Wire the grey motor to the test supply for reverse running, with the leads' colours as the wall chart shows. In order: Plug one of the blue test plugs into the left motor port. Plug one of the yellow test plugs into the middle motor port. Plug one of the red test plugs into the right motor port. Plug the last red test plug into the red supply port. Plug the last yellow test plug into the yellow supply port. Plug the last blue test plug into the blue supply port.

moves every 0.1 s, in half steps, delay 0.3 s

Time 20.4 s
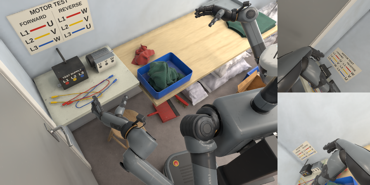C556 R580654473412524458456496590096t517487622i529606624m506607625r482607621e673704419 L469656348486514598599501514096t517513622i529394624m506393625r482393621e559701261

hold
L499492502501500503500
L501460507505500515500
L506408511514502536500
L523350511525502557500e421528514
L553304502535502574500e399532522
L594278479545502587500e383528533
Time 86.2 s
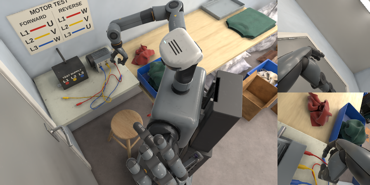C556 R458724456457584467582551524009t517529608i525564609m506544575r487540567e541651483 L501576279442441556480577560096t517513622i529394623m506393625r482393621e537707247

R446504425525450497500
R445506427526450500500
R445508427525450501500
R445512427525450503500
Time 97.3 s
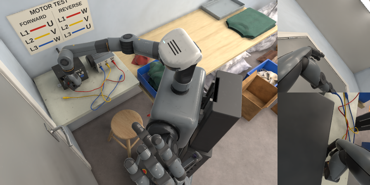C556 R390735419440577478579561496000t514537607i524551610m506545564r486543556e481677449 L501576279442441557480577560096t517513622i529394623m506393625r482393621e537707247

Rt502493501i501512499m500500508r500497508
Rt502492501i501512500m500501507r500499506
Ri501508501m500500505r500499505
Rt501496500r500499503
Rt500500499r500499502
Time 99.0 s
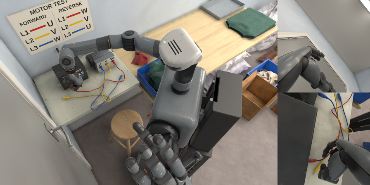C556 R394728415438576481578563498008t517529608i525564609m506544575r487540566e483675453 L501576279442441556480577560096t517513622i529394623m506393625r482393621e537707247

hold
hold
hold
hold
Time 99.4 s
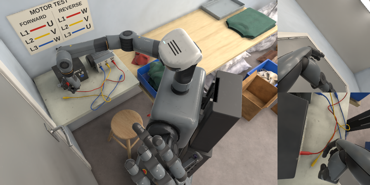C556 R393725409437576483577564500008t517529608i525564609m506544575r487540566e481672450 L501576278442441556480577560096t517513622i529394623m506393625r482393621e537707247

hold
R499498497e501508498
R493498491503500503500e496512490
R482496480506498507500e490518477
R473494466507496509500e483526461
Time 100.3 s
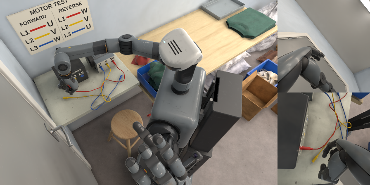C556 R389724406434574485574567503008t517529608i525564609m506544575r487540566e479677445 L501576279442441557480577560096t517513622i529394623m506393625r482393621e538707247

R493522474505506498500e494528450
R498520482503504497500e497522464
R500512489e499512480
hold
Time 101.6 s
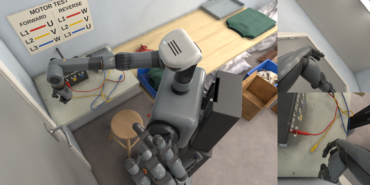C556 R382729396433574490574567507008t517529608i525564609m506544575r487540566e474686426 L501576278442441556480577560096t517513622i529394623m506393625r482393621e538707247

R470528533499486502500
R481532520
R491530512502498501500
R499524502
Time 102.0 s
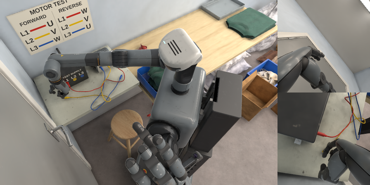C556 R374732405436574481572567518008t517529608i525564609m506544575r487540566e471678423 L501576279442441556480577560096t517513622i529394623m506393625r482393621e538707247

R506516491
R510510485
R515504478
R520502471
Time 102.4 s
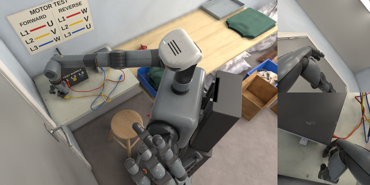C556 R372738408436574478571567520008t517529608i525564609m506544575r487540566e470674418 L501576278442441556480577560096t517513622i529394623m506393625r482393621e538707247

R523500470
R523500468
R523500470
R519498475498500499500
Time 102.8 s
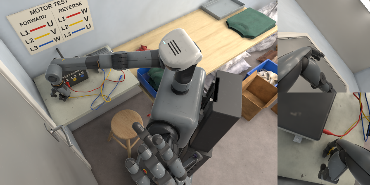C556 R375739403436574479571567520008t517529608i525564609m506544575r487540566e472681422 L501576279442441556480577560096t517513622i529394623m506393625r482393621e538707247

R514496480
R510490487
R504482495501496498500
R502476501503492497500
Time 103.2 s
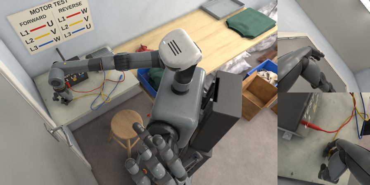C556 R379739397436574479571568520008t517529608i525564609m506544575r487540566e474686425 L501576279442441556480577560096t517513622i529394623m506393625r482393621e538707247

R502472505507484492500
R505470509514474486500
R511472511519462484500
R520478510523456481500
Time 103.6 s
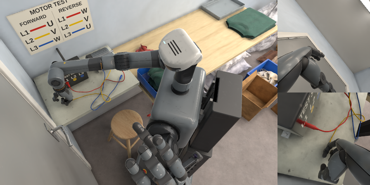C556 R380736395437575478571567523008t517529608i525564609m506544575r487540566e474685426 L501576279442441556480577560096t517513622i529394623m506393625r482393621e538707247

R525486512526454482500
R530492512527454485500
R532500513529454488500e500486517
R532506511530454488500
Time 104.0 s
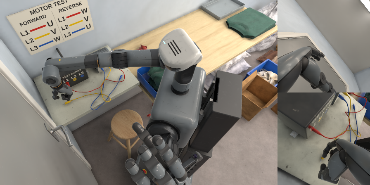C556 R384730397453584474569553549008t517529608i525564609m506544575r487540566e471678422 L501576278442441556480577560096t517513622i529394623m506393625r482393621e538707247

R532508511532456491500
R531510508530454495500
R532516506531454497500
R530518506530456499500
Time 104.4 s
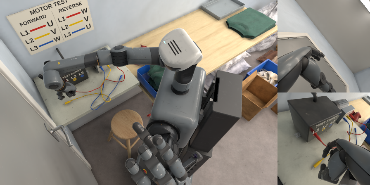C556 R391730400471594480550533580008t517529608i525564609m506544575r487540566e471675425 L501576279442441556480577560096t517513622i529394623m506393625r482393621e538707247

R526520506525460501500e504484527
R522522504521468502500
R514518503514480501500
R508512501506490500500
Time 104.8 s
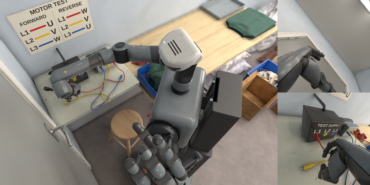C556 R398734402478597494520510597008t517529608i525564609m506544575r487540566e473676432 L501576279442441556480577560096t517513622i529394623m506393625r482393621e538707247

R504506501502496501500
hold
R500500500500500500500
hold
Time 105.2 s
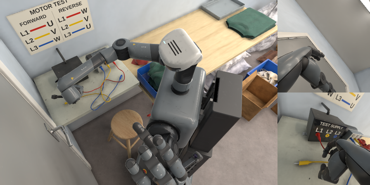C556 R402738402478597502503499600008t517529608i525564609m506544575r487540566e474674436 L501576278442441556480577560096t517513622i529394623m506393625r482393621e538707247

R498500499
R492500499500494500500
R483502500500486500500
R470510499500478500500
R462516498500472500500
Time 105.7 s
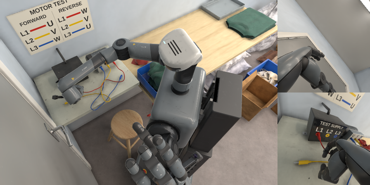C556 R402738403477597502502499600008t517529608i525564609m506544575r487540566e474674436 L501576279442441556480577560096t517513622i529394623m506393625r482393621e538707247

R465524497500476500500
R475528499500484500500
R487524499499492502500
R496518500
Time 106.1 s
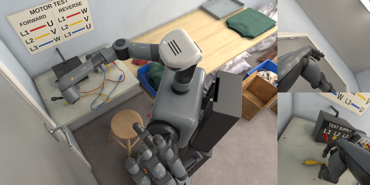C556 R396740402478598498487499599008t517529608i525564609m506544575r487540566e474674435 L501576279442441556480577560096t517513622i529394623m506393625r482393621e538707247

R497512501
R500508500
hold
hold
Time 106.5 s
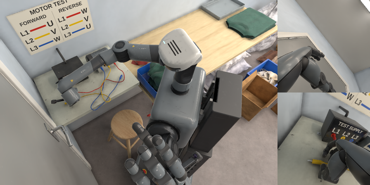C556 R392745402478597497479499598008t517529608i525564609m506544575r487540566e474676434 L501576279442441556480577560096t517513622i529394623m506393625r482393621e538707247

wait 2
Rt500502500i500497500
Rt500504500i500495500
hold
Ri500495500
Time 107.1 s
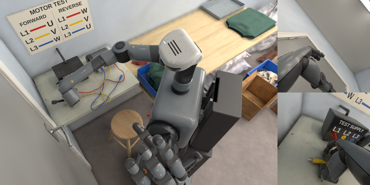C556 R392746402478597497479499598008t518529607i525564609m506544575r487540566e474676433 L501576279442441556480577560096t517513622i529394623m506393625r482393621e538707247

Rt500502500i500495500
Rt500502500i500495500
Rt500503500i500495500
Rt500504500i500495500
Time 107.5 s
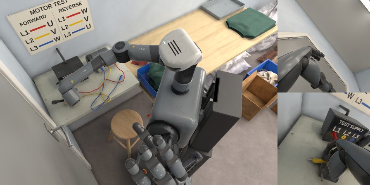C556 R392746402478597497479499598002t518533607i525559609m506544575r487540566e474676433 L501576278442441556480577560096t517513622i529394623m506393625r482393621e538707247

R500502500t500501500i500498499
Rt500506497i499494496m500500498r500500498
R500504500t501510495i499490493m500500497r500500497
Rt501511495i499489493m500500497r500500497
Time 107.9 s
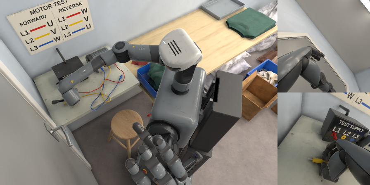C556 R392746402478597497479499598000t518535608i524553610m506544575r487540566e474676433 L501576278442441556480577560096t517513622i529394623m506393625r482393621e538707247

Rt502509496i499491494m500500497r500500497
Rt502510496i499490494m500500497r500500497
R500504500m500500497r500500497
Rm500500497r500500497
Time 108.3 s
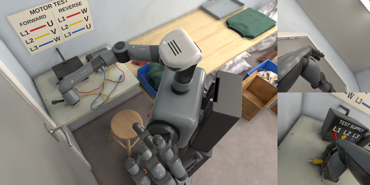C556 R392746402478597497479499598000t516537606i524552608m506544572r487540564e474677433 L501576278442441556480577560096t517513622i529394623m506393625r482393621e538707247

Rm500500497
Rm500500497r500501498
hold
Rm500501498r500501498
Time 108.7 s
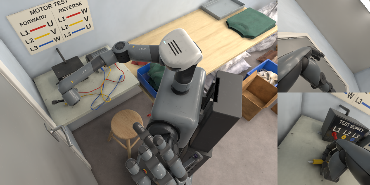C556 R392746402477597497479499598000t516537606i524551608m506544568r487540560e474677433 L501576278442441556480577560096t517513622i529394623m506393625r482393621e538707247

hold
R499502502
R499500502m500500499r500502499
R500496500501502498500
R502488501497508497500
